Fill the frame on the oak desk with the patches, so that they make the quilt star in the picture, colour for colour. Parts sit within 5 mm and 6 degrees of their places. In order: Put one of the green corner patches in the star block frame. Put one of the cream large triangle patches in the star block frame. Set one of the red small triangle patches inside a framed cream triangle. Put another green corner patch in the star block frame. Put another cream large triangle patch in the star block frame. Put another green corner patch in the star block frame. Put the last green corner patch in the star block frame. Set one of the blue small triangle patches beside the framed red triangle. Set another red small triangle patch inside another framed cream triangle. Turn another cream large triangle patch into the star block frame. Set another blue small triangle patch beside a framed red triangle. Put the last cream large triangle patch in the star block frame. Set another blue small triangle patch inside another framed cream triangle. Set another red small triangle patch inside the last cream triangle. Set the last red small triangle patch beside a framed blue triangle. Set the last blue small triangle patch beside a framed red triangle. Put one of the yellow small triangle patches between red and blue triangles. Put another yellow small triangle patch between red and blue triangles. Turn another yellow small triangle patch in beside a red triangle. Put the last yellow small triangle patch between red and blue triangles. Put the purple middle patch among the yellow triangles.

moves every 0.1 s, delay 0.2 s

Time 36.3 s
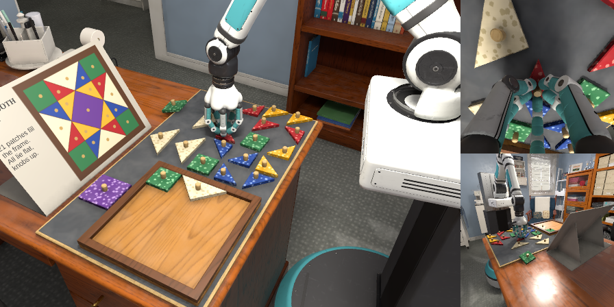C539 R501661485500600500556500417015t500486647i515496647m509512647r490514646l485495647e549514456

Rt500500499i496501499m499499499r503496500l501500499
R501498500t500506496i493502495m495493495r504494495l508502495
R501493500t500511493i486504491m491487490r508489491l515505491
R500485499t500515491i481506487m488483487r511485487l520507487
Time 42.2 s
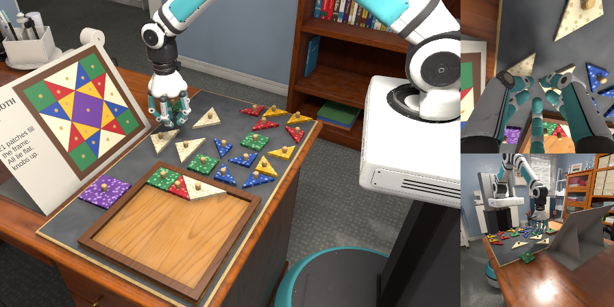C539 R464649483505600497542496409028t500478646i521493647m513518646r487517647l480493647e537525450

R493499551500504499500
R493499550500504499500
R494499547500504499500
R494499545500503499500
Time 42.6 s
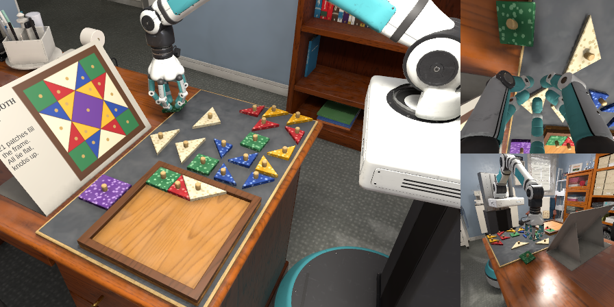C539 R461649506507600496536494407028t500478646i521493647m513518646r487517647l480493647e535537461

R495501538501503500500
R496503531501502500500
R497504522501502500500
R499507512
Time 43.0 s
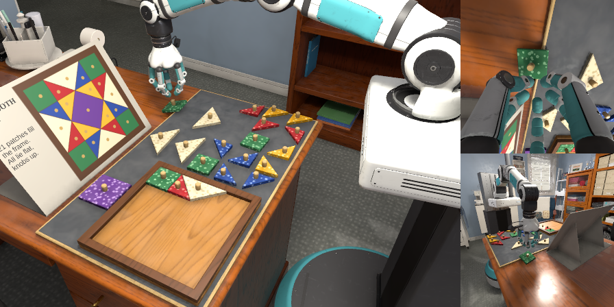C539 R458650524508600496532493405028t500478646i521493647m513518646r487517647l480493647e534555471

R500506504500501500500
R501503501
hold
hold
